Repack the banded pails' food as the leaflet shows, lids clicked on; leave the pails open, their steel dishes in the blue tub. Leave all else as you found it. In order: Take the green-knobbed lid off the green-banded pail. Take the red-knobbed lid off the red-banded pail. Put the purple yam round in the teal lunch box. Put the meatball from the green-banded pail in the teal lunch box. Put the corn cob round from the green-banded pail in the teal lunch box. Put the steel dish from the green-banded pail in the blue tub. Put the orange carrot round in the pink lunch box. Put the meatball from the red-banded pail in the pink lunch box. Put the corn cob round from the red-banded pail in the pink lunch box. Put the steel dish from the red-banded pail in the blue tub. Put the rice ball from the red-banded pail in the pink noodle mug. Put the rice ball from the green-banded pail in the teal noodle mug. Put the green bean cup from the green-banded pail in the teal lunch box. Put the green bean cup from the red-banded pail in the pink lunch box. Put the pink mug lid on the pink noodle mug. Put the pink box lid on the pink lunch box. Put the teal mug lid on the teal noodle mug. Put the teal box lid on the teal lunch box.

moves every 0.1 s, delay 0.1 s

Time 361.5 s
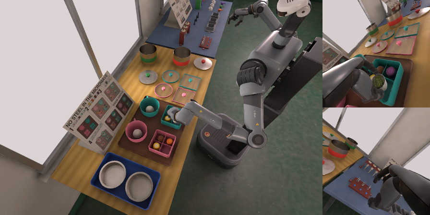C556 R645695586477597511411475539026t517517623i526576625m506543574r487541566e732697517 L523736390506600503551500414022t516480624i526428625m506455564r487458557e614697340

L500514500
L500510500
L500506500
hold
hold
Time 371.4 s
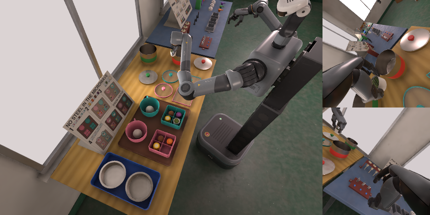C556 R645695586477597511411475539026t517517623i526576625m506543574r487541566e732697517 L524709514474596508468500405020t516479624i526430625m506455563r486457556e537686406

R501500500 L481501450500478501500
L480500450499478500500
L479500449499478500500
R500500500 L479501449499478500500
L480501450499478501500
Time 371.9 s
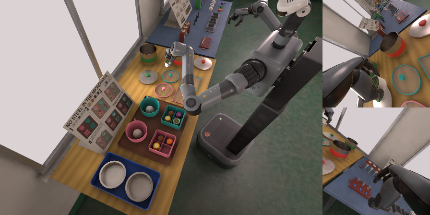C556 R645695586477597511411475539026t517517623i526576625m506543574r487541566e732697517 L514709488472596498506500400020t516479624i526430625m506455563r486457556e541685380

L480501450499478501500
L481501449499478500500
L482501448499478500500e519497469
L482501448499477501500
L483501448499477501500
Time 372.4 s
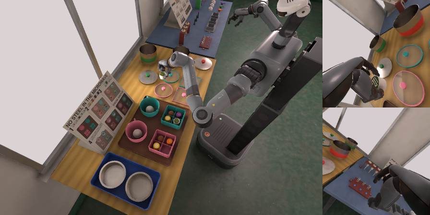C556 R645695586477597511411475539026t517517623i526576625m506543574r487541566e732697517 L504709457475596485550500413020t516479624i526430625m506455563r486457556e551682360

L484501447499477501500
L486501446499477500500
L487501446499477500500
L489502446499477500500
L491502445498477500500
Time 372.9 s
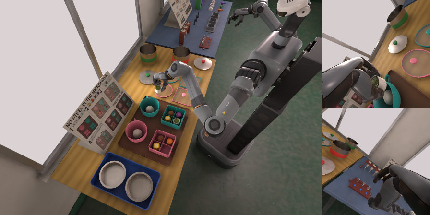C556 R645695586477597511411475539026t517517623i526576625m506543574r487541566e732697517 L497709428482595476581500442020t516479624i526430625m506455563r486457556e563684348

L493501444498477500500
L496501444499477500500
L498502444499477500500
L501502444498478500500
L504502444498478500500
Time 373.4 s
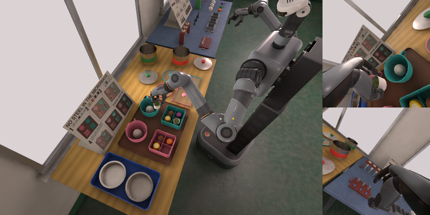C556 R645695586477597511411475539026t517517623i526576625m506543574r487541566e732697517 L495709401492595470597501477020t516479624i526430625m506455563r486457556e576688342

L508502444499478499500e524503492
L511502444499478499500
L512502444498478499500
L512503445499479499500
L512506446499479499500
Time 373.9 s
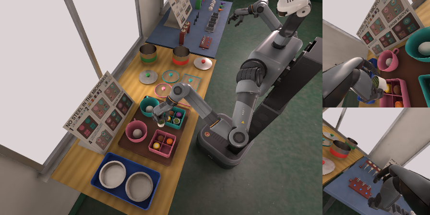C556 R645695586477597511411475539026t517517623i526576625m506543574r487541566e732697517 L501708368506595468598501521020t516479624i526430625m506455563r486457556e590691338

L512511446499479499500e520502497
L511519453499483499500e519501497
L509529466499488499500
L505532480499492499500
L502529492
